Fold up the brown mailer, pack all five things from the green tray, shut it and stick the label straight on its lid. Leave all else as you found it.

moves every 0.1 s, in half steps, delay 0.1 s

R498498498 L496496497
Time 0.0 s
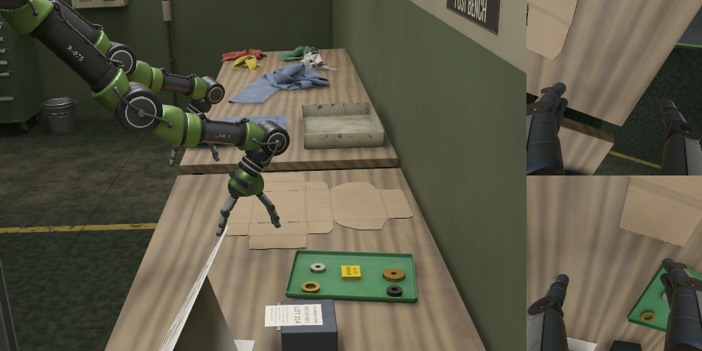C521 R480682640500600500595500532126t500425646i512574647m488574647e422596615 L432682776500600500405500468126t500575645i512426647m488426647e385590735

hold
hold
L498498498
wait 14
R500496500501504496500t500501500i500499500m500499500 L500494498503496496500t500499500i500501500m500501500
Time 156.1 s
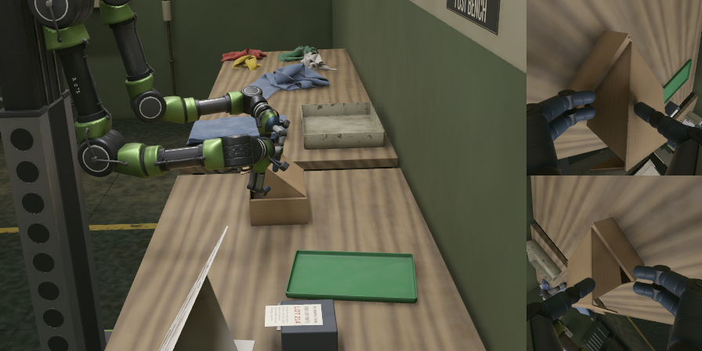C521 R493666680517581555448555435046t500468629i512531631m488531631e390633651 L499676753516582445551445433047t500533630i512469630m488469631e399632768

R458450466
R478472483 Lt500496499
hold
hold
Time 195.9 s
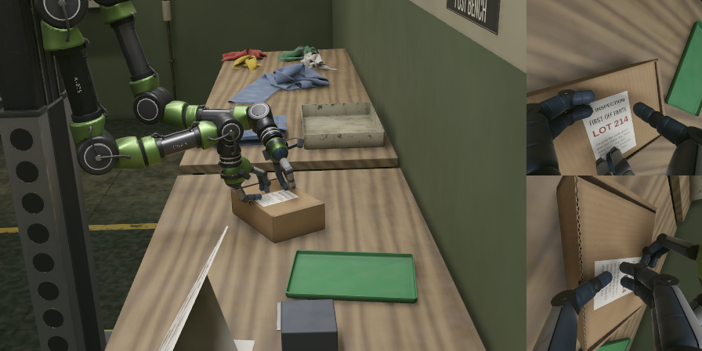C521 R487683697552574543557432547010t500489644i512516646m488516646e386633656 L510682702532590470514464408050t500532630i512468631m488462633e407631758

Rt500479505 L479494436m500497500
R490512497t500478505 L479502436m500502499
Rt500477505 L482514453m500510497
Rt500476505 L490526472m500511497
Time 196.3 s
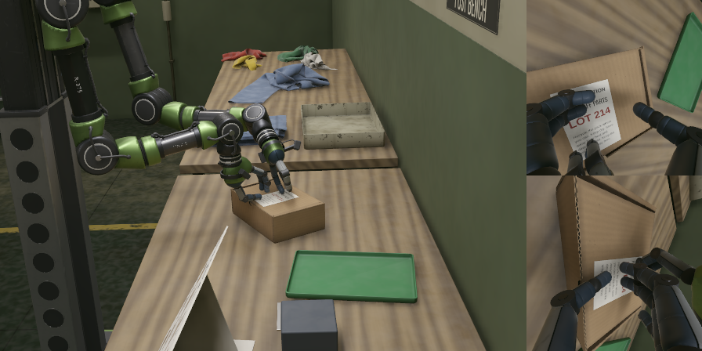C521 R487683697552574543557432547011t500488644i512516646m488516646e385633656 L507682693532590469513464408052t500532630i512468631m488458634e406631756

Rt500476505 L507522493m500509498
Rt500475504 L522516501m500505499
Rt500475504 L535510507m500502501
Rt500474504 L541508508
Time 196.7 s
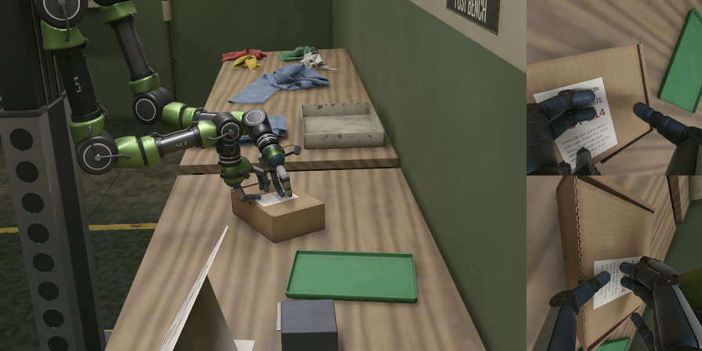C521 R487682697553574543556432547013t500486645i512516646m488516646e385633656 L508684691532590469513464408045t500532630i512468631m488471629e407630755

L543506510m500498502
Rt500474505 L541506510m500497502
L531506508m500496503
Rt500474505 Lm500495503
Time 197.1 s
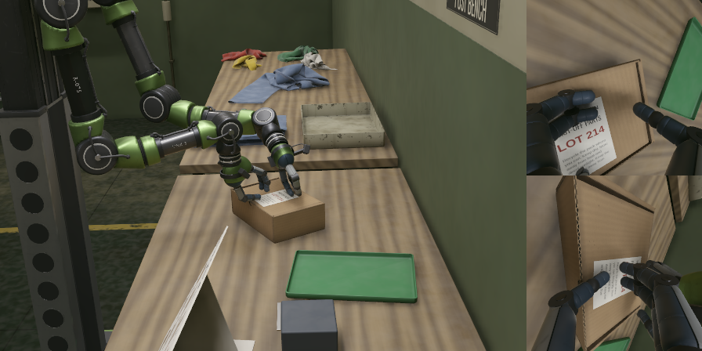C521 R487682697553573543556432547013t500485645i512516646m488516646e385633656 L514684692532590470514464408044t500532630i512468631m488473629e413629753

Rt500473504 Lm500494503
Lm500493503
Lm500492504
Rt500472504
R493510495t500463502i500509500m500509500 L500502502t500508509i500493509m500481512
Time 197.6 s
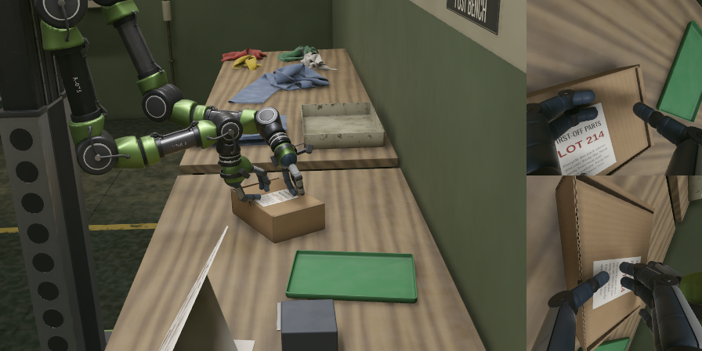C521 R487682697553573543556432547014t500484645i512516646m488516646e385633656 L516684692532590470514464408045t500532630i512468631m488472629e415628753

R493496495t500451498i500517500m500517500 L498490502t500512515i500486515m500471518
R494474487t500446496i500524500m500524500 L495470509t500511513i500487513m500469517
R492454471t500450495 L492454525t500506507i500491508m500472512
R497444453500502500500 L481444546t500505503i500494503m500472505
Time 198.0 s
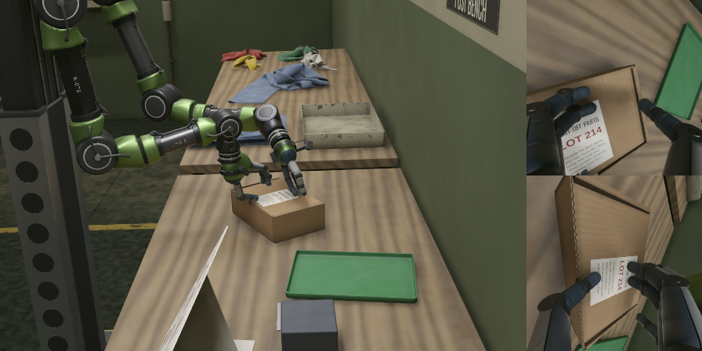C521 R487679697553573543556432547045t500467645i512530647m488530647e386633656 L515681692532590470514464408063t500543642i512457644m488468643e414628753

R505440440503506496500 L462436565i500498501m500477500
R511434435505508491500t500513502 L441432574t500503501m500495499
R512440431508512487500t500526504 L424434578m500507498
R512446431508512485500t500525504 L418440579m500511498
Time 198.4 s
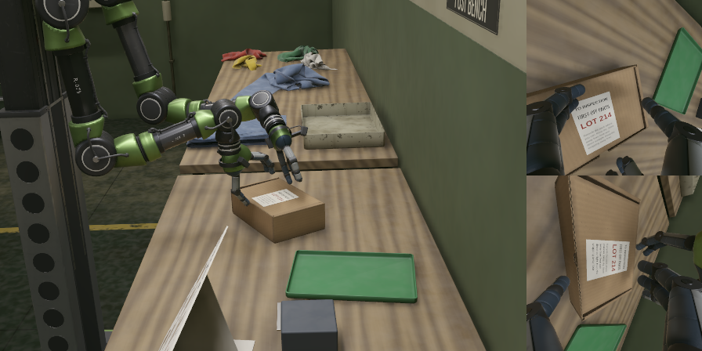C521 R488670689554573543557431545091t500432642i512540646m488540646e384634655 L511671701532589469513463408085t500548645i512452647m488441648e407631757

R516450432508514485500t500514501 L420444579
R520452430508514485500 L422446580502500500500m500504499
R522454430508514487500t500503500 L422448580
R520454432508512487500 L422448578
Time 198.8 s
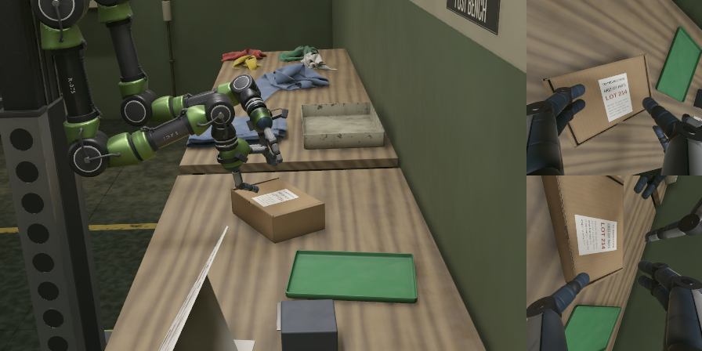C521 R490661677562566542554425538067t500456645i512541646m488541646e382634654 L498662713533589469513463408080t500549646i512452647m488452646e394633762

R518454434508512487500 L423448576
R514462445508510489500 L434456563
R509474463 L456472542
R505488482503504494500 L477486523
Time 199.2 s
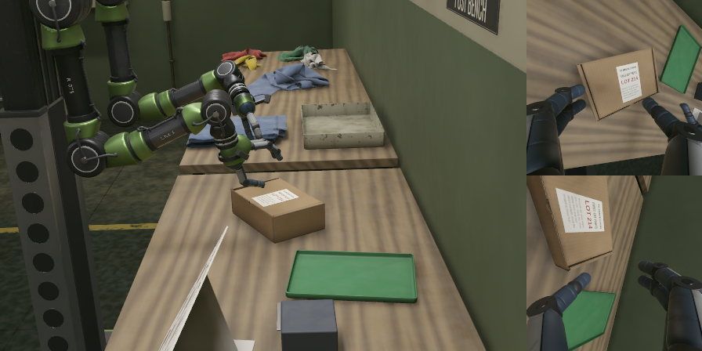C521 R494654666569559540551420530065t500458645i512541646m488541646e382634653 L486654726533589469513463408080t500549646i512452647m488452646e382634763

hold
R500500498
hold
hold
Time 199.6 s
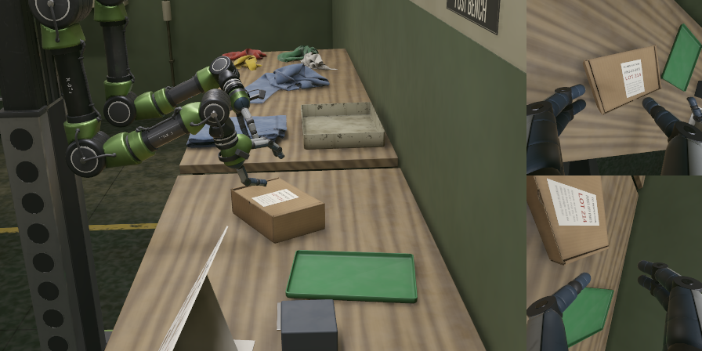C521 R495653664571557540550418528065t500458645i512541646m488541646e382634653 L484652728533589470513464408080t500549646i512452647m488452646e380634763

hold
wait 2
R494498499
L498500502
hold
